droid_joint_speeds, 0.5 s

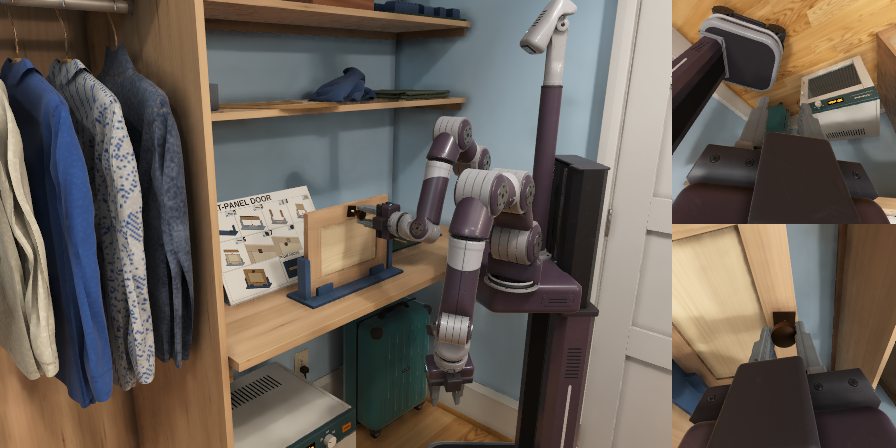R joints -53 28 15 115 98 -93 -112, 423 -69 1118, 71 -71 0, 0 1 100, 30. L joints 54 30 38 100 21 30 22, 249 383 816, -3 -33 -94, 99 8 -6, 40. Torso joints 702. Base. Camera 466 1409 1514, 2 -96 -28, -100 -2 -1

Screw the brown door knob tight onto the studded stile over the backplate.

[0.04, -0.02, 0.01, 0.02, -0.04, 0.02, 0.01, 1.00, 0.00, 0.00, 0.00, 0.00, 0.00, 0.00, 0.00, 0.58, 0.000, 0.000, 0.000, 0.000]
